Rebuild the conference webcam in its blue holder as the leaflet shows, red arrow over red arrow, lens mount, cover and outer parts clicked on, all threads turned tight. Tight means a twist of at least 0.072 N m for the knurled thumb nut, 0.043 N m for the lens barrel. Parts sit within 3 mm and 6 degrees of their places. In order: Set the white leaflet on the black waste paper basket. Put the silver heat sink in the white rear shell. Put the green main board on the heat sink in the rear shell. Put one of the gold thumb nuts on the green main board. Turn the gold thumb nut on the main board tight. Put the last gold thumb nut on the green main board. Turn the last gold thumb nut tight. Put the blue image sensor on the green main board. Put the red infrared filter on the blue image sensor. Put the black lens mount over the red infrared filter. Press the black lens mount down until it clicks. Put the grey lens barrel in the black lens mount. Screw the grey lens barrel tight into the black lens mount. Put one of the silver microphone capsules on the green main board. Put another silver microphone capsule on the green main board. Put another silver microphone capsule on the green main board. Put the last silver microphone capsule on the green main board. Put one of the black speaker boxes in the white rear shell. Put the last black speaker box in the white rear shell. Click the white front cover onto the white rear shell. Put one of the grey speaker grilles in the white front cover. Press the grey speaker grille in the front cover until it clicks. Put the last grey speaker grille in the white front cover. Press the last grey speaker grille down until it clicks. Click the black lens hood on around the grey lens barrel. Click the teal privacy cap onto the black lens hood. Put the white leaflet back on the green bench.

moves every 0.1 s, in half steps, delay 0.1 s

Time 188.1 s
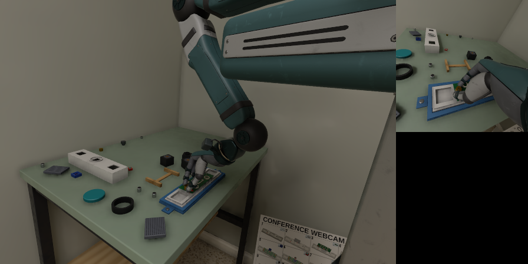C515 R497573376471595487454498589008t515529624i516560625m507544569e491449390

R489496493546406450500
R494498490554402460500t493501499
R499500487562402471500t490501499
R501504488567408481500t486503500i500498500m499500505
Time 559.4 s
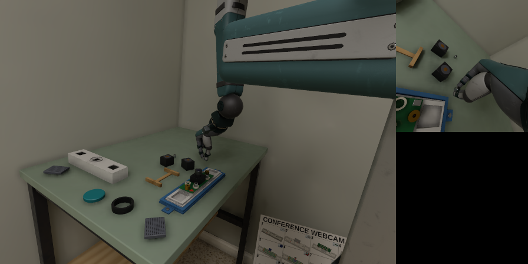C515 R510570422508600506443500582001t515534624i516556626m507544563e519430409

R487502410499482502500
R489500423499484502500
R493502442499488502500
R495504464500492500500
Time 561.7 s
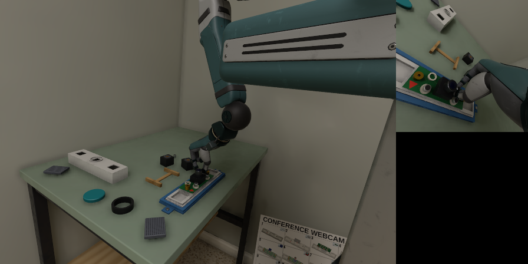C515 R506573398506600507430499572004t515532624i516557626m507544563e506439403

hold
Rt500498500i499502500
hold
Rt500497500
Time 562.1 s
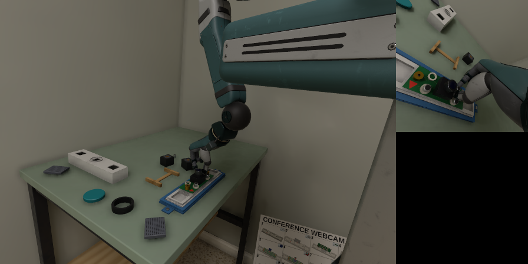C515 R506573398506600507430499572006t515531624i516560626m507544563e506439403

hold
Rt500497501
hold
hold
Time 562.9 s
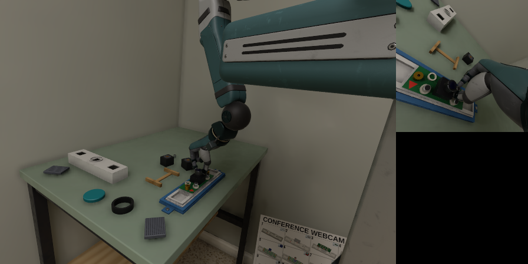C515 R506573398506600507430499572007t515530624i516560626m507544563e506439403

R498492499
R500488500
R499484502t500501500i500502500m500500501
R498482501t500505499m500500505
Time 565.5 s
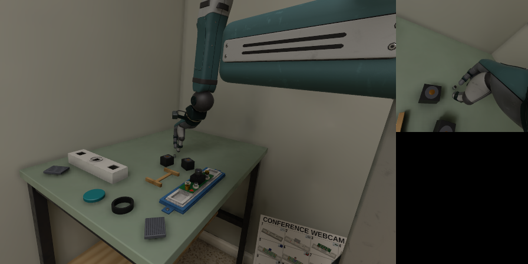C515 R483569441487599494463500593012t515528624i516566625m506543574e512430405

R497528512
R501518502
R502506501500500500500
hold
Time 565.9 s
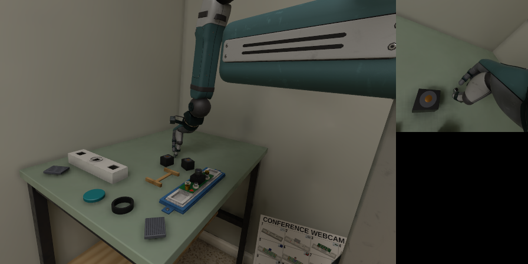C515 R482574443485599494465501594012t515528624i516566625m506543574e512436407

hold
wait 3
R499510504
R498522508
R498522506
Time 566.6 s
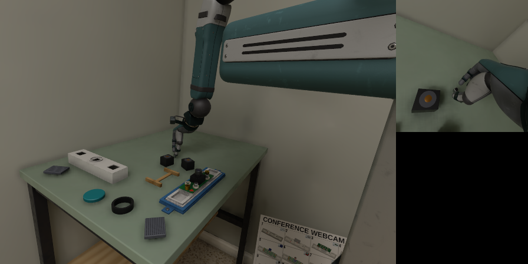C515 R482575444485599494465500594012t515528624i516566625m506543574e512438407

R499516502
R500508500
hold
hold
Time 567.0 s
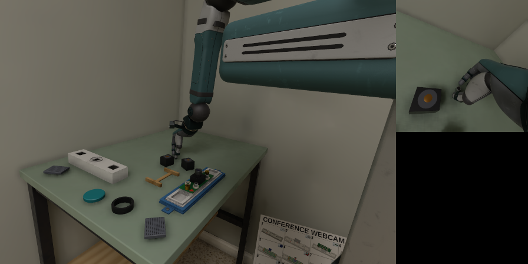C515 R482578444485599494465501594012t515528624i516566625m506543574e512440408

Rt500505500i500498500
hold
hold
Rt500504500i500498500
Rt500503500i500498500
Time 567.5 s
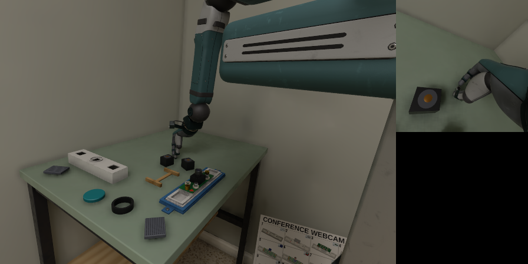C515 R482578444485599494465500594007t515532624i516564625m506543574e512440408

Rt500503500i500498500
Rt500503500i500498500
Rt500503500i500497500
hold
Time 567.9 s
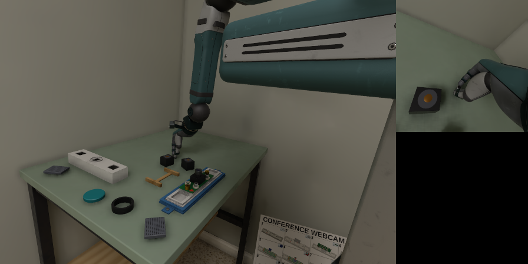C515 R482578444485599494465500594002t515536624i516562625m506543574e512440408

Rt500502499i500499499m500500499
Rt500506498i500495499m500500497
hold
Rt500506498i500494498m500500497
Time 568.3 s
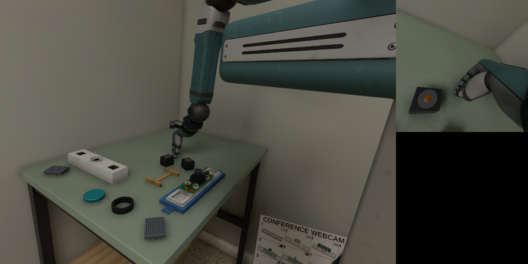C515 R482578444485599494465500594000t515538624i516561625m506544573e512440408

Rt501506498i501494498m500500497
Ri501494498m500500497
Rm500500497
Rm500500497
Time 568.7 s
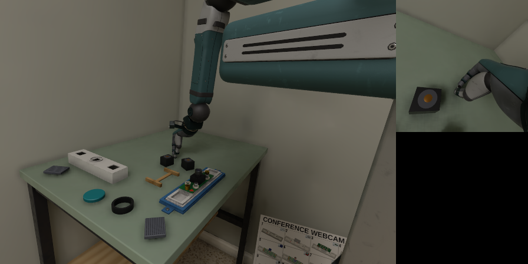C515 R482578444485599494465500594000t515538624i516560625m507544569e512440408

R500496500
R500478500m500500497
R501458498
R503444490m500500497
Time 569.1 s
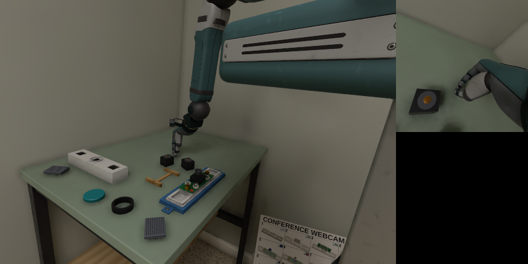C515 R482575444485599494465500594000t515538624i516560625m507544566e512439407

R506444479
R512462456500496500500
R518484432500494500500m500501499
R523496413500494500500
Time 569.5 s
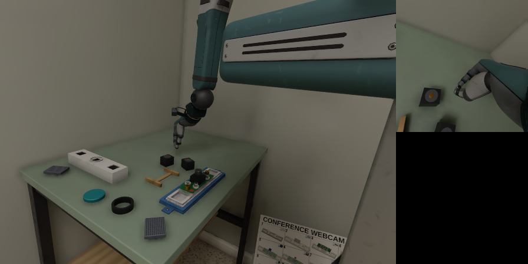C515 R484565435485599494463500593000t515538624i516560625m507544563e512427404

R526502401500492500500
R528502396500490500500
R526500395500488500500
R525500397500488500500
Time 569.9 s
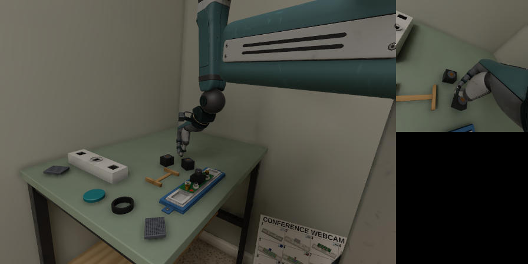C515 R490565413486599494457499590000t515538624i516560625m507545563e508426401

R525502397500488500500
R525502397500486500500
R524502401500484500500
R521508414500486500500
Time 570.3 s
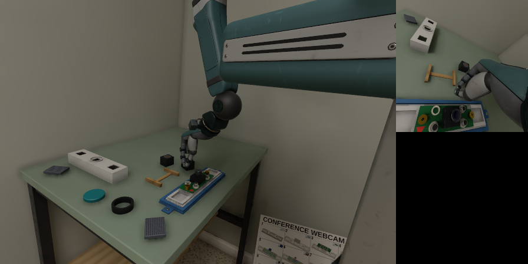C515 R496565392486599493447499585000t515538624i516560625m507545563e500432396

R515514434498488499500
R508522461498492499500
R503524482
R500518494
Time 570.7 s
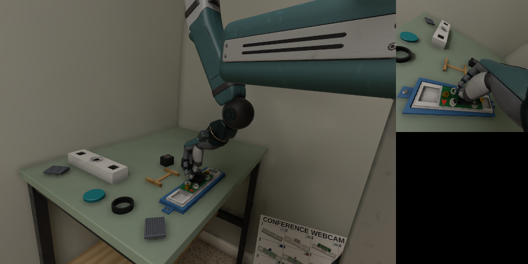C515 R499569383487599491442500582000t515538624i516560625m507545563e496438394

hold
hold
hold
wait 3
R500504500
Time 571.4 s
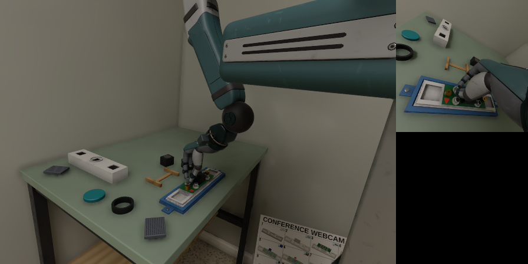C515 R498570382487599491442500582000t515538624i516560625m507545563e495441394

R500510500
R500512500
R500508500
R502504501
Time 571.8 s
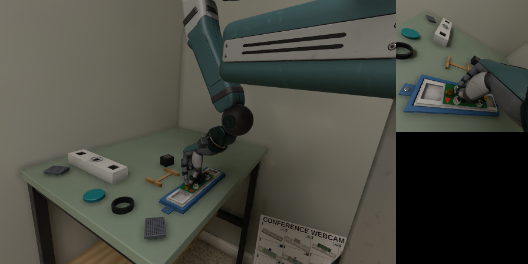C515 R498572382487599491442500582000t515538624i516560625m507545563e495443394

R502502501
hold
hold
R500500500t500503499i501497499
R498500501t499500500i500499500
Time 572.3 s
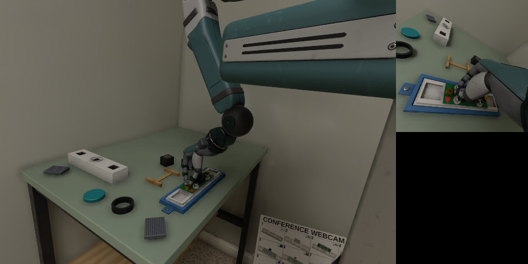C515 R498573382487599491442500582000t516538624i516560625m507545563e495443394

R497500503t500499500i500501500
hold
hold
hold
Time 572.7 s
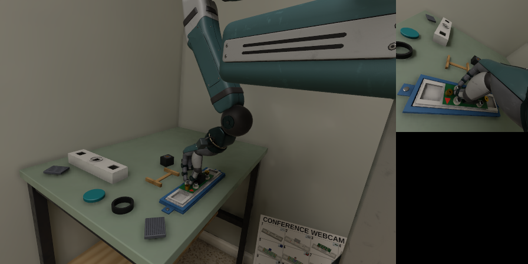C515 R498573383487599491442500582002t515536624i516562625m507545563e495443394

hold
Rt501499500i500501500
hold
Ri499500500
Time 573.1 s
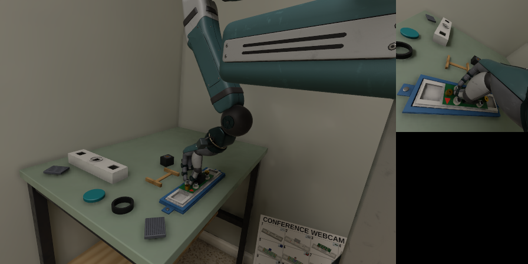C515 R498573383487599491442500582003t516535624i516562625m507545563e495443394

Ri500499500
hold
hold
Ri500499500
R500498500
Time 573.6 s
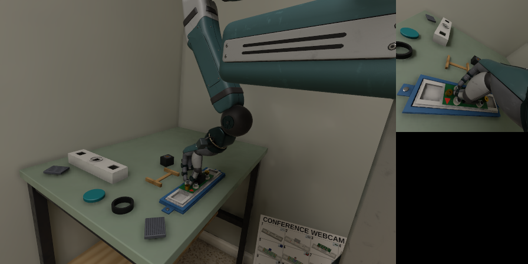C515 R498573383487599491442500582003t516535624i516562625m507545563e495443394

R501494498
R502492499
R502490501t499500500
R499488502
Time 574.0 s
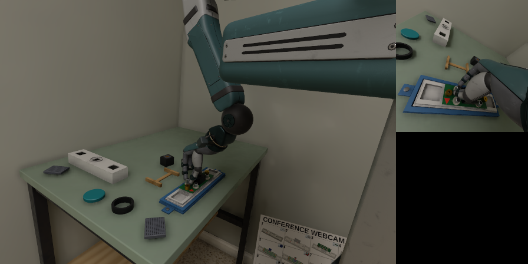C515 R498571382487599491442500582003t516535624i516561625m507545563e495442394

R498484501
R498482501
R500486500
hold
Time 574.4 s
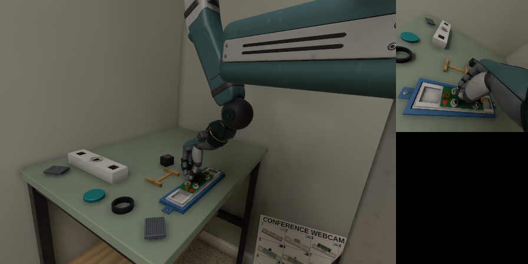C515 R498568383487599491442500582003t515535624i516561625m507545563e495438393

hold
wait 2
R502510499499502502500
R504518499498504501500
R502518501
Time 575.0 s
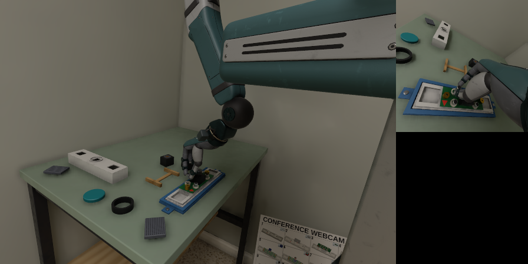C515 R498569382486599491443500582003t515535624i516561625m507545563e495440394

R500514500
R500510500
R500506500
R500506500
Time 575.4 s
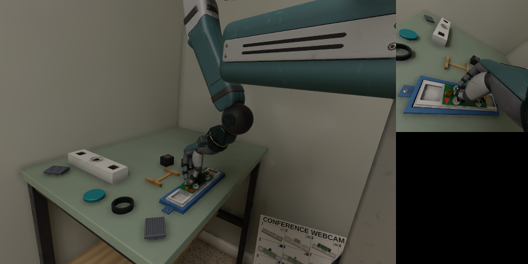C515 R498572383486599490444500583003t515535624i516561625m507545563e495442394

R500506500
hold
hold
hold
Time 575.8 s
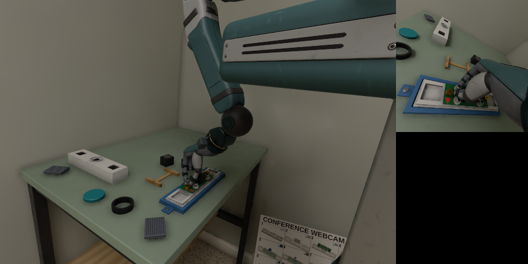C515 R498573383486599490444500583003t515535624i516561625m507545563e495443394

hold
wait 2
Ri500499500
hold
hold
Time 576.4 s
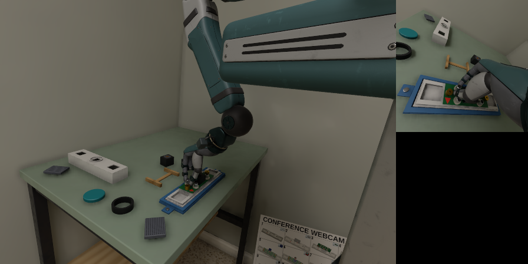C515 R498573383486599490444500583003t515535624i516561625m507545563e495443394

Ri500499499
hold
Ri500499499
hold
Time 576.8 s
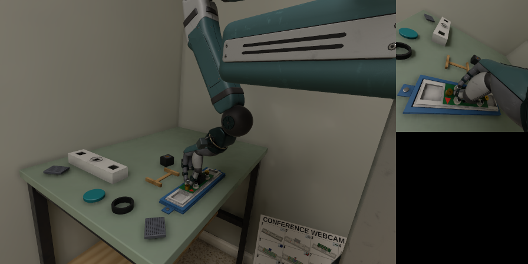C515 R498573383486599490444500583003t515535624i516561624m507545563e495443394

Ri500499500
hold
hold
hold
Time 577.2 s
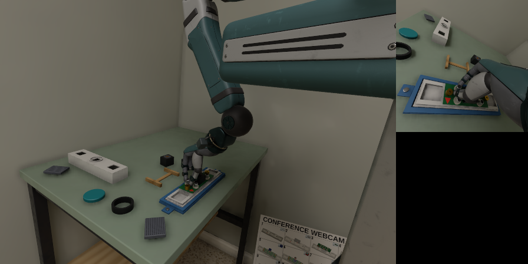C515 R498573383486599490444500583003t515535624i516561624m507545563e495443394

Ri500499500
R498500499
hold
Ri500499500
hold
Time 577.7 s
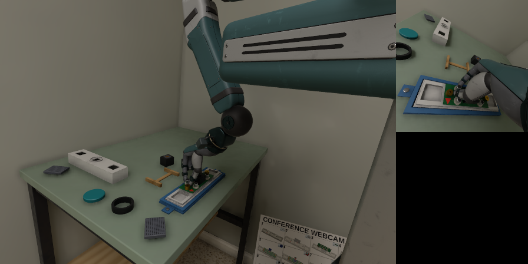C515 R498573382486599490444500583003t515535624i516561625m507545563e495443394

hold
Rt501501500
Rt501499499i500501500
hold
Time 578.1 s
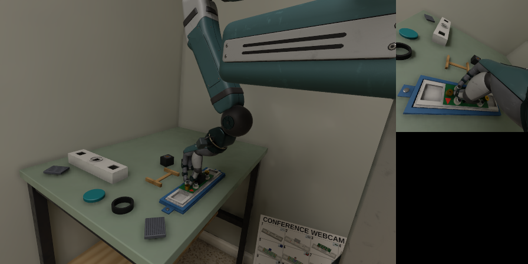C515 R498573382486599490444500583003t515535624i516561625m507545563e495443394

Rt500498500
Rt500499500i500501500
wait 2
Rt500495501i500503500m500500502
Rt499494501i499504500m500499507
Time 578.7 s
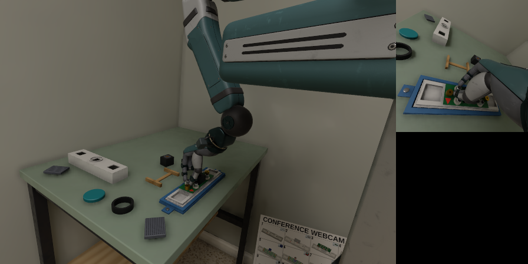C515 R498573382486599490444500583005t516534623i516562625m507545563e495443394

Rm500499505
Rt499496501
Rt499496501m500500502
hold
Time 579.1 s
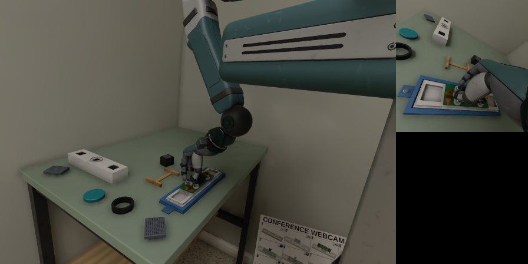C515 R498573383486599490444500583010t516530624i515566625m507544568e495443394

Rt498496500m500500502
Rt498495500m499500502
Rm499500502
Rm500500502
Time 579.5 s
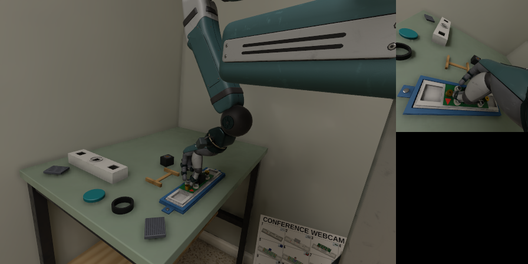C515 R498573383486599490444500583011t516529624i515567625m506543571e495443394

R502498499t498495501
R502494499m500500501
R501490498t497495501
R501488498
